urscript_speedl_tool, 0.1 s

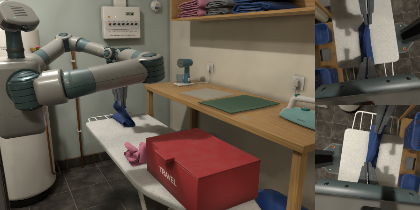R -187 361 1409, -11 97 20, 89 0 46, 4. L -234 371 1550, 12 97 -23, -89 0 -46, 4. Base. Camera 1369, 0 25 97, 100 2 0

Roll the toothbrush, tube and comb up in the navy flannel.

speedl(in_tool([-0.011, -0.043, 0.033, 0.00, 0.00, 0.00]), a=5) # right
rq_move(255) # right
speedl(in_tool([-0.005, 0.042, 0.028, 0.00, 0.00, 0.00]), a=5) # left
rq_move(253) # left
set_base([0.000, 0.000, 0.00])
